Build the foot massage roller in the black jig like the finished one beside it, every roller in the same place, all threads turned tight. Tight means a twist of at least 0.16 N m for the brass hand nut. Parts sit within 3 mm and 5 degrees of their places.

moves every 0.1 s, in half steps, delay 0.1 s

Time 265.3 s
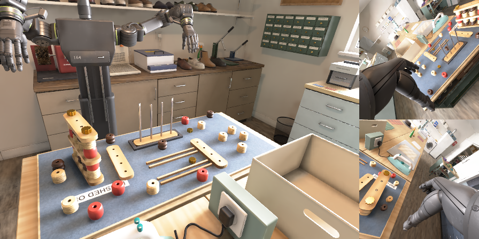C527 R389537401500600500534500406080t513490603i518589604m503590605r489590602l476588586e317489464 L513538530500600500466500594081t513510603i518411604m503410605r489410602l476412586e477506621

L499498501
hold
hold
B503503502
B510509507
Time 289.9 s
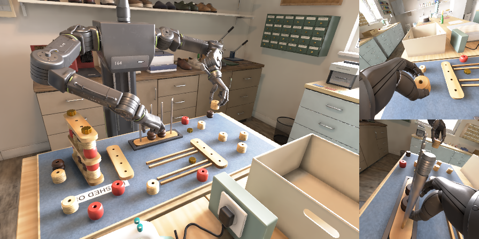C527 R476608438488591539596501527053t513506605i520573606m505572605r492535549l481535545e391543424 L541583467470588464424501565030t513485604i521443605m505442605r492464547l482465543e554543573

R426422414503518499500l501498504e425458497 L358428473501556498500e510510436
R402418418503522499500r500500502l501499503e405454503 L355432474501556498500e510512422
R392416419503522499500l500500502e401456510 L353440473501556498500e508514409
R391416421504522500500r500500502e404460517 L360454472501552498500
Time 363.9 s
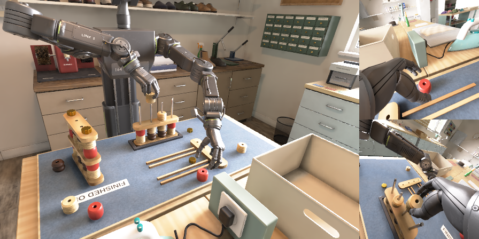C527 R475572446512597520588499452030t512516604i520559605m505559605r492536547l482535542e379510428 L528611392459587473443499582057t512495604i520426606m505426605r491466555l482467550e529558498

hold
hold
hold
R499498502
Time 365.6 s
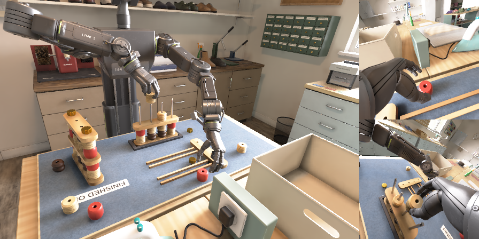C527 R476573446511597520588500452030t512516604i520559605m505559605r492536547l482535542e380510428 L528614390460587470440500580051t512492604i520428605m505429605r491466555l482467550e525560495

R501516503 L493536500t500496500i500505500m500505500
R499518502 L495524501t500496500i500505500m500505500
R498514503 L496512502t500496500i500505500m500505500
L498502503498500499500t500496500i500505500m500505500
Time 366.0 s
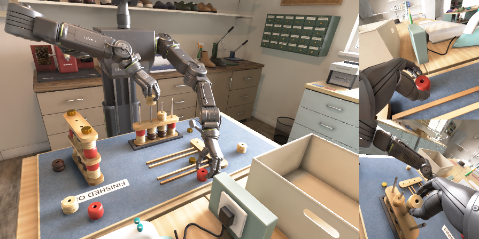C527 R476575446511597520588500452030t512516604i520559605m505559605r492536547l482535542e381511428 L527620390460587471440499580041t513488604i520434606m505435605r491466555l482467550e522563494

Lt500496500i500506500m500505500
Lt500501500i500506500m501500500
Lt500499500i500501500m501500500
L497498505t501487498i499505499m500505499r500500499
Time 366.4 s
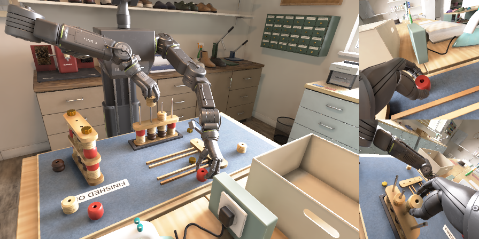C527 R476576446511597520588500452030t512516604i520559605m505559605r492536547l482535542e381512427 L527621389460587470440500580035t512487605i520440606m505438605r491466555l482467550e521563494

Lt502475494i498510497m499511497r500500497l500500498
hold
Lt502477494i499513497m500512496l501500498
R501512503 L500490504t502476494r500500498l501499498
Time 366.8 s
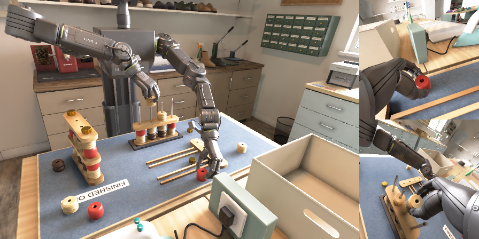C527 R476576446511597520588500452030t512516604i520559605m505559605r492536547l482535542e381512427 L527621389460587470440500580032t513483604i520439605m505439605r491466553l482467548e521563494

R501532503 L500476504t502476493i499514497r500500498
R501560503e514530488 L498454503t502475493r500500498l500500498
R499584502 L497434505t503474492m499512496r500500498l500500498e533462508
R498590503 L499420506r500500498
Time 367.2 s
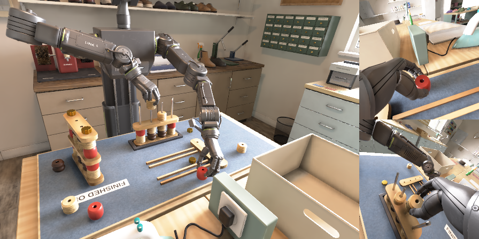C527 R476582446511597520588500452030t512516604i520559605m505559605r492536547l482535542e383516426 L527616389461587470440500580031t512484604i521440606m506440605r492467551l482467545e525560495

R500578504 L499414506t503472491i497515496m499514495r500499498l500499498
R500554504 L497422505t503470490i497517495m500515495
L497436505t504469489m500515494r500499499
L497456505r500499499l500499499
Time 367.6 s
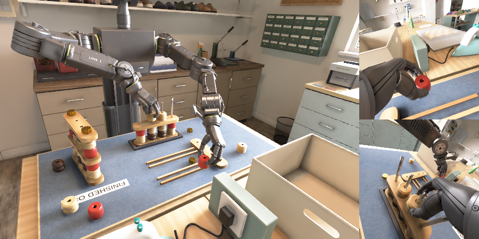C527 R476594446511597520588500452030t512516604i520559605m505559605r492536547l482535542e385523424 L527605389461587470440500580031t512483604i520440606m505440605r492466548l482466543e529554497

hold
hold
Rt504532490i498483495
Lt503469489r500499499
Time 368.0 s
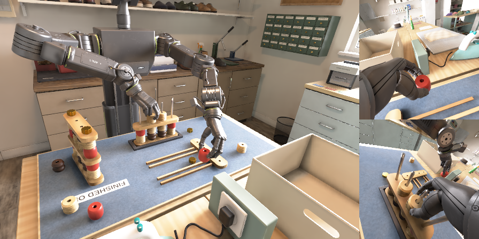C527 R476595446511597520588500452030t512516605i520559605m505559605r492536547l482535542e385524424 L527599390460587470440500580031t513483604i520440606m505440605r492464547l482465543e531552497

hold
Rt503525493i498487496m500489496 L499496506
R499498502t501509499i499495499m500496499 L493490519500504500500
Rt500499500i500501500m500501500 L485480537500508500500
Rt500499500i500501500 L474464563500514500500
R500494504t500499500i500502500m500502500 L464450588500518500500e568470569
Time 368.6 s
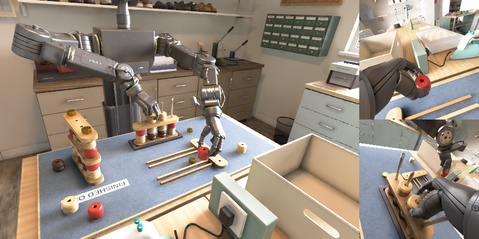C527 R476595446511597520588500452034t512513605i520560605m505560605r492536547l482535542e385524424 L526598393460587471442500581031t513483604i520440606m505440605r492464547l482465542e536551502

R500478504t500499500i500502500m500502500 L456438609501524498500e572466583
R501454503t500495499i500505500m500505500r500499501l500499501 L450432622503528499500e568464590
R499420502t500492499i500510500m500510500l501498502 L446428629503530499500e559466592
R501396494502504501500t500492500i500511500m500511500r500499505l500499503 L444428632503530499500e550468591
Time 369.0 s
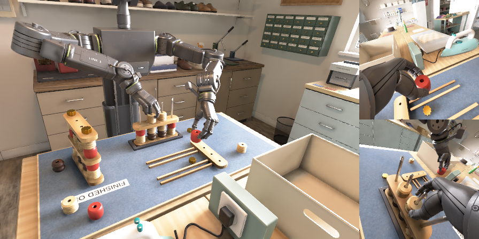C527 R476592446511597520588500452039t512512605i520563605m505563605r492536547l482535543e384522424 L520589408458587476451501587031t513483604i520440606m505440605r492464547l482465542e545546513

R507416462503522499500r500499504l500500504 L444428632503530499500e543466588
R516456423504544498500t501498500l500499504 L443430634503530499500e535468586
R523500392505560496500r500498503l500500503 L441434633503532499500e531468588
R525526377506568494500r500499503 L442440631503532499500
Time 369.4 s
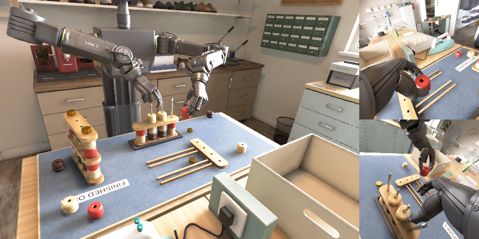C527 R478579439515597520579500439057t512504604i520574605m505574605r492534552l482533548e383514426 L510576432455588484468501595031t513483604i520440606m505440605r492464547l482465542e554539532

R525538373504570493500r500500502l500500501e535536488 L445454626503530499500
R526542371504572493500r500501502l501499502e547538488 L449468616502528501500t502469489
R527542374502572492500e553538490 L460486595502522501500
R527544374501572491500e561540492 L469498570502516501500
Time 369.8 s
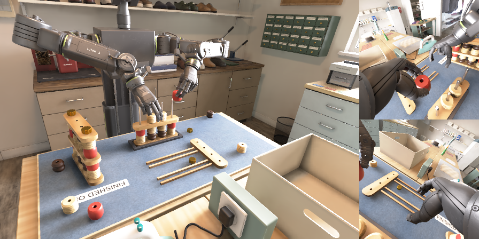C527 R483585417525596515549501413057t513504604i520574605m505574605r492534555l482533550e389520425 L501569453454588492483501599031t512483604i520440606m505440605r492464547l482465542e557536545

R527544374499572490500 L481504540502510501500
R524546374499572490500 L489504519
R516544379499572490500
R504544384499574490500e571550505
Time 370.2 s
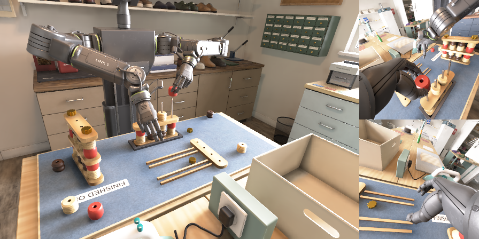C527 R488592395534594504510501401057t513504604i520574605m505574605r492534555l482533550e400528424 L498569460453588495489500599031t512483604i520440606m505440605r492464547l482465542e557537549

R487540394496574491500e568544508
R470538403493572491500
R450538412493572491500
R433538418493572491500
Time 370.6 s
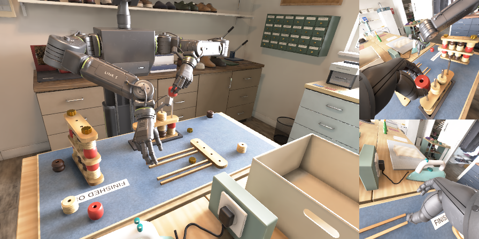C527 R487598379537592491474501404057t513504604i520574605m505574605r492534555l482533550e407533425 L498569460453588495489500599031t512483604i520440606m505440605r492464547l482465542e557537549

R413536427492572493500e516534505
R399534435492572493500
R386534441491572495500
R381534445491572495500
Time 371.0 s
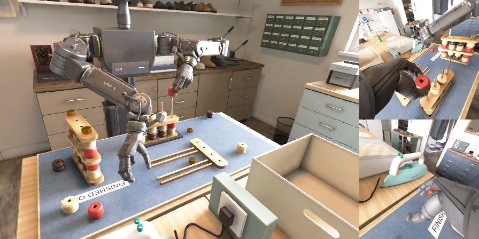C527 R472604364533590471433500426057t513504604i520574605m505574605r492534555l482533550e409540425 L498569460453588495489500599031t512483604i520440606m505440605r492464547l482465542e557536549

R385532450493568496500
R397528454493562496500
R417520464494548499500
R438514475496536500500
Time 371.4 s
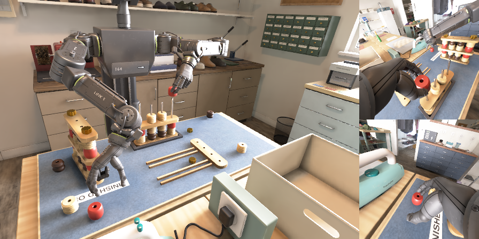C527 R454610354522588457410501456057t513504604i520574605m505574605r492534555l482533550e409546426 L498569460453588495489500599031t512483604i520440606m505440605r492464547l482465542e557536549

R463508487
hold
hold
hold
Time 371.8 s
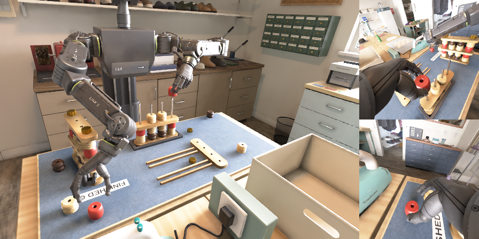C527 R448611351516587454406500467057t513504604i520574605m505574605r492534555l482533550e409547426 L498569460453588495489500599031t512483604i520440606m505440605r492464547l482465542e557536549

hold
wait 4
L497500501t504469489i498518494m500515495
hold
hold
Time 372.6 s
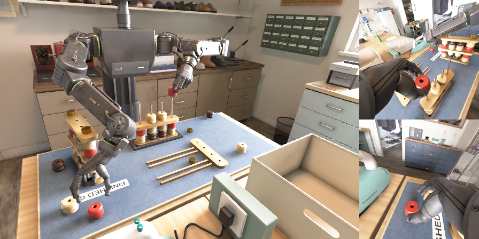C527 R448611351516587454406500467057t513504604i520574605m505574605r492534555l482533550e409547426 L498570460453588495489500599031t512483604i521440605m505440605r492464547l482465542e557536548

hold
R498514499t500506500i500495500m500495500 L497506501
R500530496 L497514501
R501542494t500506500i500495500m500495500 L499520502
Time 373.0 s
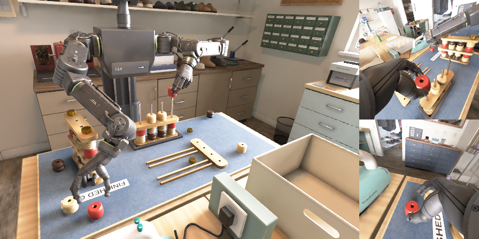C527 R448612351516587454406500467052t513507604i520571605m505571605r492534555l482533550e410548426 L498570459453588495489500599031t512483604i521440605m505440605r492464547l482465542e557537548

R501544494498502499500t500505500i500495500m500495500 L499522502
R500536496t500504500i500495500m500495500
R500524500t500504500i500495500m500495500
R499510502t500504500i500495500m500495500
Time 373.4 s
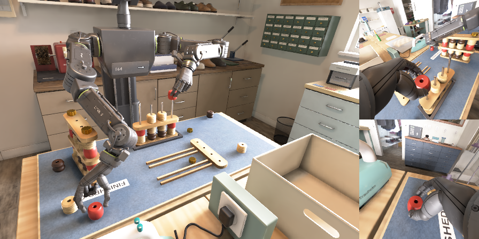C527 R449620349516587453405500468038t513513604i520564605m505564605r492534555l482533550e416555430 L498573459453588495489500599031t512483604i521440605m505440605r492464547l482465542e557538549

Rt500504500i500495500m500495500
Rt499499500i500495500m500497500 L497500501
Rt500505499i500498499m500498499
Rt501518496i499493498m500493497r500500498l500500498
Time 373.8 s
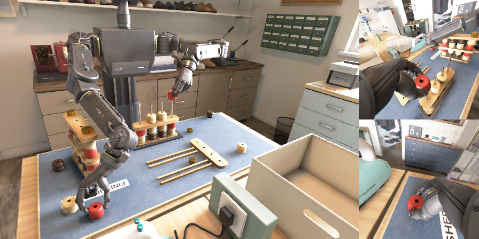C527 R448621349516587453405500468035t513513604i520560605m505561605r492534555l482533550e417556430 L498574459453588495489500599031t512483604i521440605m505440605r492464547l482465542e557538548

Rt502530492i499488497m500488496
R496490502t502522495i499491498m500490497r500500497l501500498 L499512502
R496476502i499489498m500489497l501500498 L499536502
R496456502r500500498e488466486 L499568502
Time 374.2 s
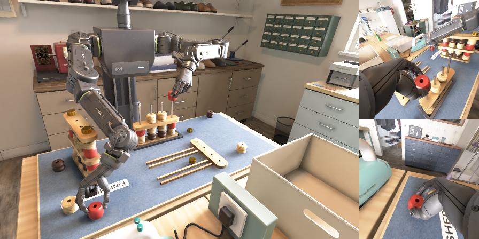C527 R448620349516587453405500468031t513517604i520560605m505561605r492534553l483533548e416555430 L498575459453588495489500599031t512483604i521440605m505440605r492464547l482465542e557538548

R498436503r500500498l500500498 L497596501
R496420502 L496602502
R496414502t502523494r500500498l500500498 L498590503
R498422503t502526492i498487496m499487495r500500498 L498562503
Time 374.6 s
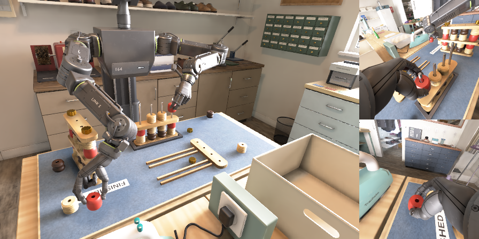C527 R448608349516587453405500468031t513516604i520560605m506561605r492533550l482533546e411546426 L498592459453588495489500599031t512483604i521440605m505440605r492464547l482465542e557546548

R498438503t503529491i498486496m499486495r500500498l500500498e490462494
R498458503t502527492i498487497r500501498l500501498e499472497
Rt502521495i499490498m500490497e504484500 L497502501t505469489
hold
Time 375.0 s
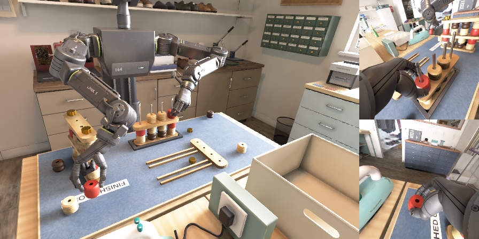C527 R448600349516587453405500468031t513516604i520560605m505561605r492534548l482534543e409540425 L498596459453588495489500599031t512483604i521440605m505440605r492464547l482465542e556548548

Rt502522494r499501499l500501499
hold
R496498502
R498496503500498500500 Lt503476493i497514496m500511496
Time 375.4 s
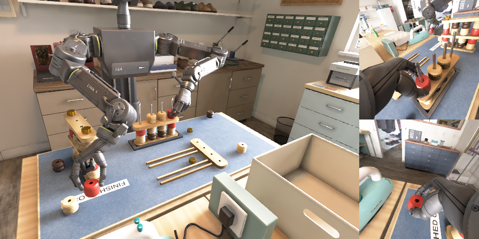C527 R449599349516587453405500468031t513516604i520560605m505561605r491535547l482535543e409540425 L498596459453588495489500599031t513483605i521440605m505440605r492464547l482465542e556548548

R504488512500490500500 L499498502t501491499i499505499m500504499
R512476523500480500500 L501498503t500501500i501500500m500499500
R525460540500466500500e460448492 Lt500501500i501499500
R533446555500454500500t502523493i499489497m500489496r500501500e450432493 L502498504t500501500i500498500m500498500
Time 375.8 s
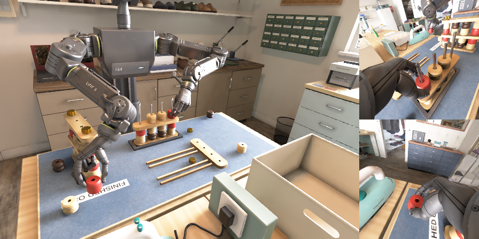C527 R451596352521587455409500459031t513516604i520560605m505561605r491535547l482535542e405536424 L498596459453588495489500599035t513486605i521439606m505439605r492464547l482465542e556548548

R540436569502442501500t502526492i499487496m500487495e441426497 L516494505t500501500i500498500m500498500
R545430576502434501500t502529491i498486496m500486495e436430501 L537492508t500504500i500495500m500494500r500501501l500500501
R549424581502430501500t503530490i498485496m499485495 L567494521500502500500t500508500i499490500m500490500r500502503
R551424582502430501500 L590498540500506500500t499509500i499490500m500489500r500501505l500501503
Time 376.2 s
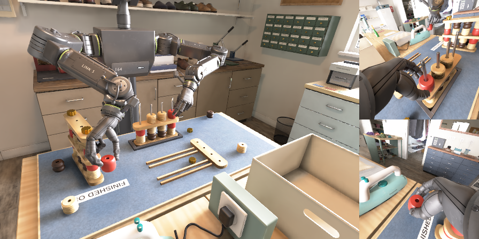C527 R458587362533587463426499433031t513517604i520560605m505561605r491536547l482535542e397526424 L502595460453588495489500599042t513489605i521435606m505435605r492465547l482465543e556547550

R549428585502430501500 L602510568499510502500m500493500l501502505
R544434587502430501500 L599522595499514502500t500502500r500500502
R533442592503428499500 L596532611499516502500r500500502l500500503
R527450595503428499500 L594534619500518500500l500500501
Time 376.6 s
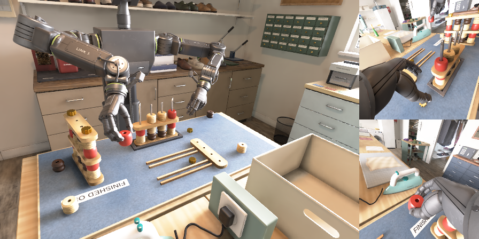C527 R466575377544587479458499409031t513517604i520560605m504561605r491536547l482535542e387518425 L519598472452588498495500600057t513496605i520426606m505426605r492466552l482467548e556544565

R516462601503428499500 L593534621500520500500r500500502l500500501
R509472606500428500500 L591536620500520500500l500500501
R500482609500428500500 L592536618501520503500r500500502
R492490614500428500500e437502516 L592536618501520503500
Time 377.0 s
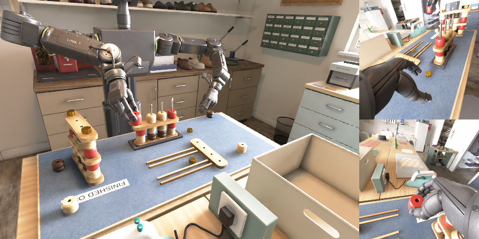C527 R470569397548588501503500400031t513517604i520560605m504561605r491536547l482535542e373516428 L537605494451587503507500600057t513496605i520426606m505426605r492466554l482467549e551541584

R487496618502428501500e441504516 L586534613501520503500l501501501
R486500620502428501500e446502516 L576530602500518500500
R485502622502428501500e451502515 L559524580500514500500
R485502619503428499500e461502514 L541518560
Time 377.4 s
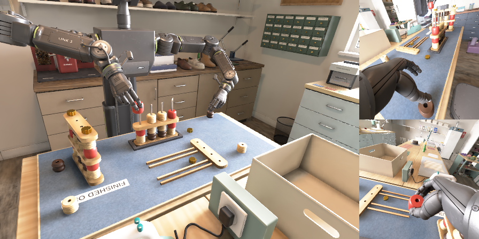C527 R468569418543588520543500410031t513517604i520560605m504561605r491536547l482535542e364516430 L550610512451587507516501599057t513496605i520426606m505426605r492466555l482468550e548539590

R486502613503432499500e472500511 L522510534503506499500
R488500602501440498500
R488500582500452500500 L501500505
R492500560500464500500
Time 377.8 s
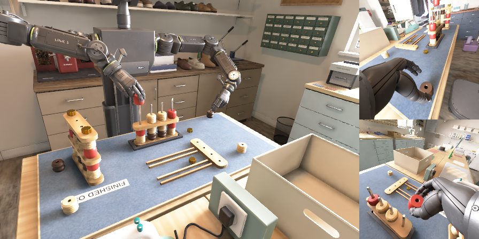C527 R465569435533588534572500430031t513517604i520560605m504561605r491536547l482535542e360516432 L553611516451587509519500598057t513496605i520426606m505426605r492466555l483468550e548539590

R495500536
Rt501527492i498487497m501487496
Rt501521494i498490497m501490497
hold
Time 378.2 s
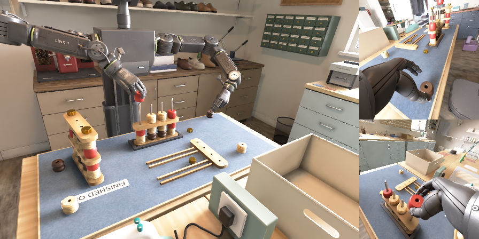C527 R465569440530588537577500437031t513517604i520560605m505561605r491536547l482535542e360516432 L554611516451587510519500598057t513496605i520426606m505426605r492466555l483468550e548539590

hold
Ri499489498
R497498501500498500500
hold
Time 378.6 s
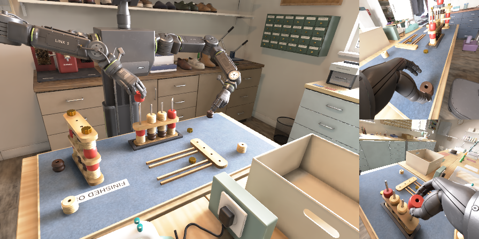C527 R465569440529588537578501437031t513517604i520560605m506561605r491536547l482535542e360516432 L554611516451587510519500598057t513496605i520426606m505426605r492466555l483468550e548539590

hold
hold
R497500501
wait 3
R496500500
hold
hold
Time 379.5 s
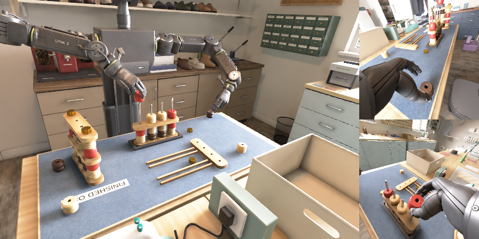C527 R465569440529588537578501438031t513517604i520560605m506561605r491536547l482535542e360517432 L554611516451587510519500598057t513496605i520426606m505426605r492466555l483468550e548539590

hold
hold
R499504502502500501500 L495514501t500497500i500504500m500505500
R498508503 L492532502
R498510503 L489544503t500497500i500504500m500505500
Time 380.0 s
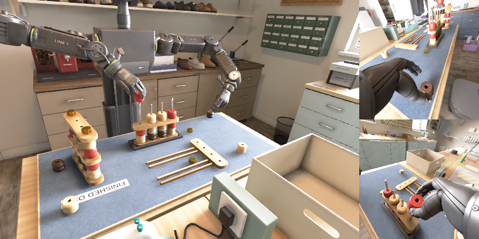C527 R465570440529588537578501437031t513517604i520560605m506561605r491536547l482535542e359517432 L553612516451587510519500598055t513495605i520427606m505427606r492466555l483468550e548539590

R499512502 L486544503t500497500i500504500m500505500
R499516502 L489534503t499497500i500504500m500505500
R497518501 L492524502t499497500i500505500m500506500
R496512502500502500500 L495512501498500499500t500496500i500505500m500506500
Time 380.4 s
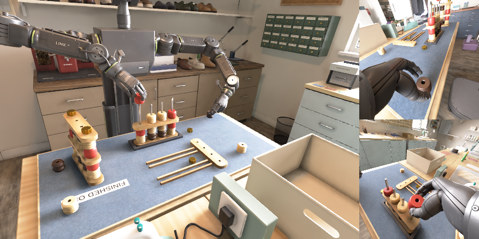C527 R465572440529588538578502438031t513517604i520560605m506561605r491536547l482535542e360518431 L552619516451587510519500598044t513491605i520433606m505435606r492466555l483468550e549541587

Li500506500m500506500
R497502501 Lt500496500i500506500m500506500
R497500501500500500500 Lt500495500i500506500m500503500
Lt500500499m500500499
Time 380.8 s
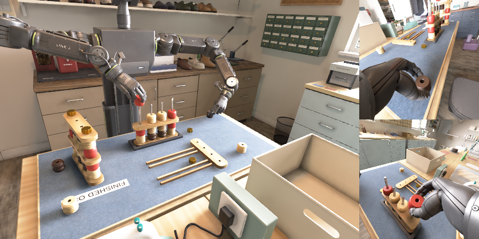C527 R465574440529588538578502437031t513517604i520560605m506561605r491536547l482535542e360518431 L551621516451587509519500598036t513488605i520439606m505441606r492466555l483468550e550541587

Lt501488498i499506499m500506498r500500499l500499499
Rt503521494 Lt502478495i499509497m500511496r500500497l500500498
R497512501 L497492501t502476495i499510497
R497536501 L497478501t502475494i499512496m499512496l501500498
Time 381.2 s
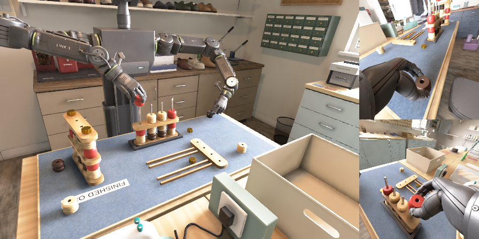C527 R465574440529588538578502437031t514517604i520560605m506561605r491536547l482535542e360519431 L551621516451587509519500598032t513487604i520442605m506442605r492466554l482467549e549541587

R497568501e514528488 L497456501t502476495i498512497r500500498l501500498
R497598501 L497434501r500500498
R496604502 L499420502t502476494i498511497r500500498l500500498
R496590502t501523494m499489496 L497416501t502474494i498512497m500512496r500500498l500500498
